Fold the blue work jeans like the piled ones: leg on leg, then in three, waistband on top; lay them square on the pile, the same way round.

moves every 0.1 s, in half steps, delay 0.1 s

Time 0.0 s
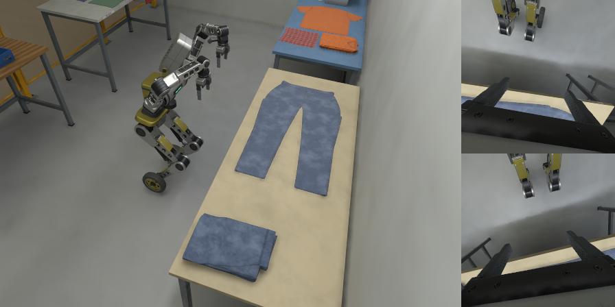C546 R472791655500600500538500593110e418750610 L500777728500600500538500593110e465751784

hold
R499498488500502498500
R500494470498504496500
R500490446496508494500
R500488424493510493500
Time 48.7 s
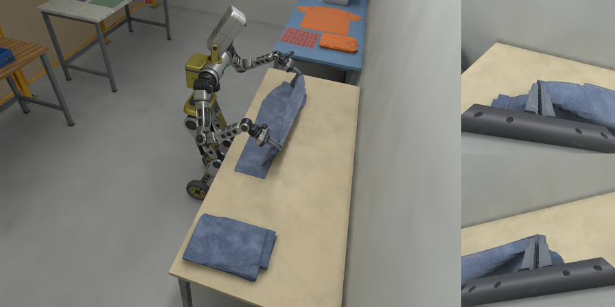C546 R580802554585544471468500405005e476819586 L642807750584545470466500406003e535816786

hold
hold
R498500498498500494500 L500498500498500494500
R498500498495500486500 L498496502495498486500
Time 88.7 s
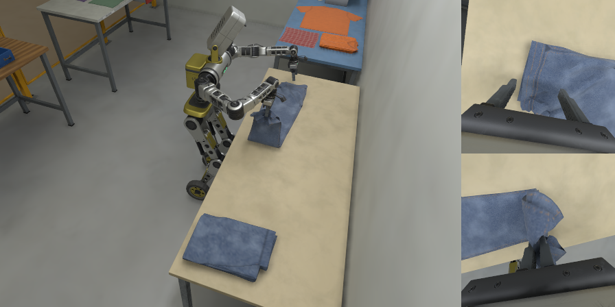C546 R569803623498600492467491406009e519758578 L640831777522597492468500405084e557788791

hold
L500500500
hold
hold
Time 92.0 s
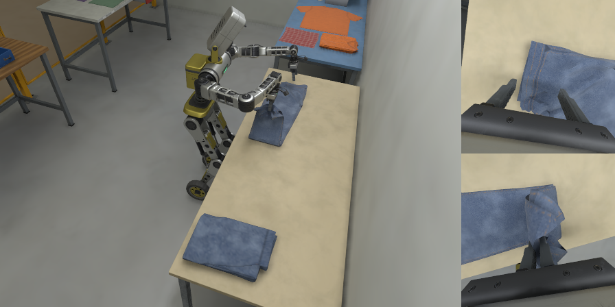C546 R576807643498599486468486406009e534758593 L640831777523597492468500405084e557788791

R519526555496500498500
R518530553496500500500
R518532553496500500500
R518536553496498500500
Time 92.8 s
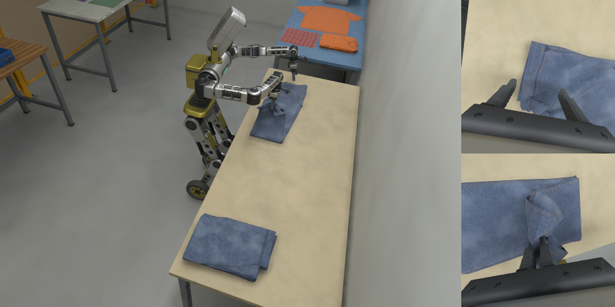C546 R585823667497598479469479407009e545765618 L640831777523597492468500405084e557788791

R514546545496500498500
R514550543
R513552539
R513554537
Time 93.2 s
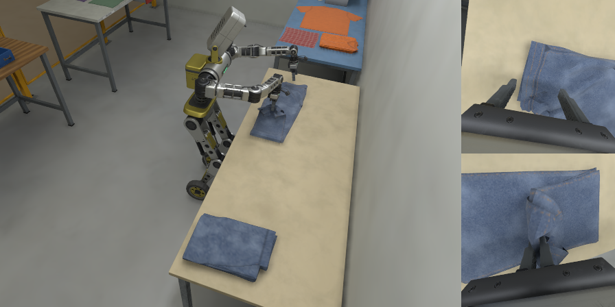C546 R588834676497597477469477408009e546770630 L640831777523597492468500405084e557788791

R511552535
R508544527
R508532519
R503518510
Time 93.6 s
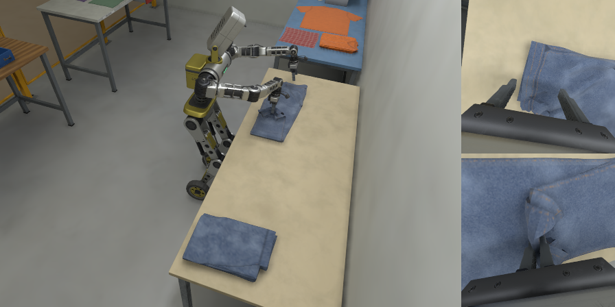C546 R590845683497597477469477408009e546776640 L640831777523597492468500405084e557788791

hold
R500500500
hold
hold
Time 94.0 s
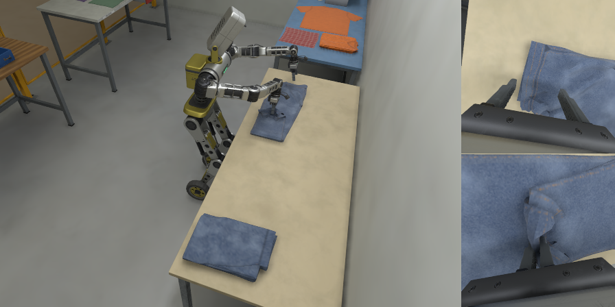C546 R590846683498597477469478408009e545778642 L640831777523597492468500405084e557788791

hold
R503504508508502503518
R503508518515502507540
R506508526518502502500
R508504529518500497525
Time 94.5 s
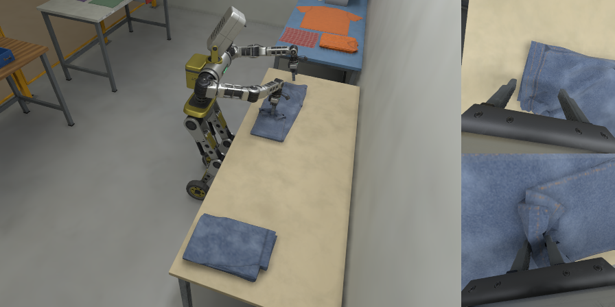C546 R591847685495598483468482407045e545779643 L640831777523597492468500405084e557788791

R510500527518500495500
R510500529518500495520
R511498531518500495500
R511496533518500495510
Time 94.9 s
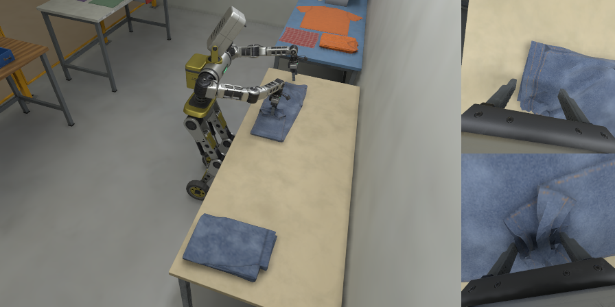C546 R593847692498600496468495405090e545780642 L640831777523597492468500405084e557788791

R513494533519500492500
R510492529519500492500
R505494518
R502498506504500500500
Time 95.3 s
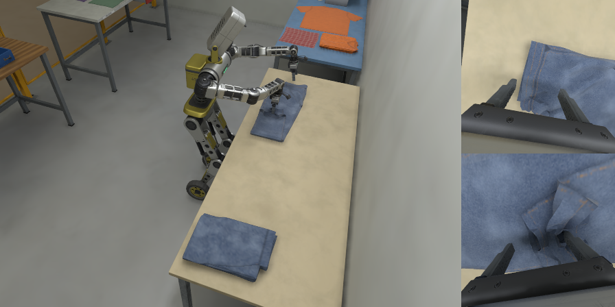C546 R595846698503599510468510406100e545781641 L640831777523597492468500405084e557788791

hold
hold
hold
hold
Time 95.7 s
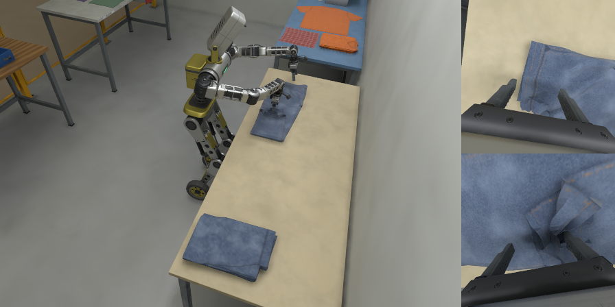C546 R595846699503599511468512406100e545781641 L640831777523597492468500405084e557788791

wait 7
R503500512506502498500
R506500522514502495500
R508500527515502493500
R508500527515500493500
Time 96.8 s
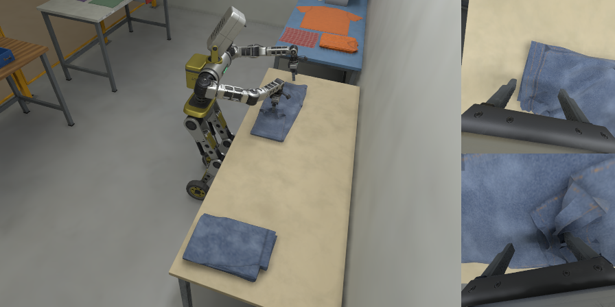C546 R596846702506598517468518407100e545782640 L640831777523597492468500405084e557788791

R508500529516500495500
R510500529516500495500
R510498529516500495500
R510496529516500495500
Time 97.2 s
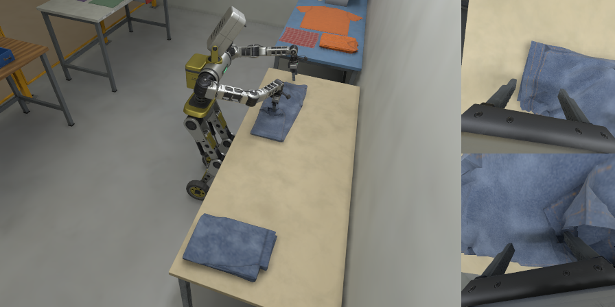C546 R598846708510596527469529410100e544784640 L640831777523597492468500405084e557788791

R508494527516500495500
R508492523514500495500
R505494514510500497500
hold
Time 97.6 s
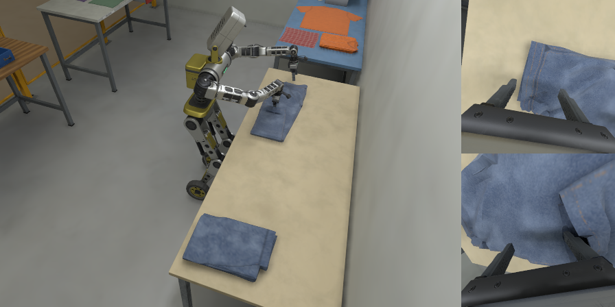C546 R600844714514592538470540414100e544785641 L640831777523597492468500405084e557788791

hold
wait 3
R500498500 L500502500500500500497
R500480500498500500500 L502508502500498504500
R500458502496500500500 L502516504503500510495
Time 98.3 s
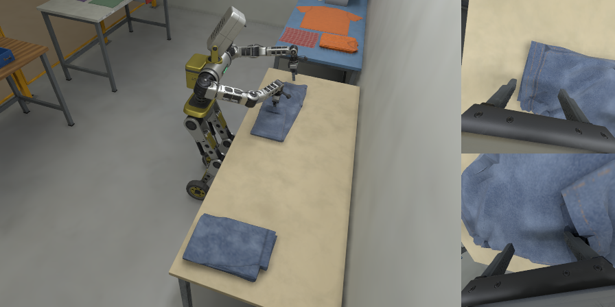C546 R600844714513591539470541414100e544786640 L640831777523597492468500405081e557788791

R502442500492500503500 L502522506503500516500
R500436498490498503497 L500524506504500520500
R495440484490498503500 L502520504503500514500
R489450467490500505500 L502516502501500508500
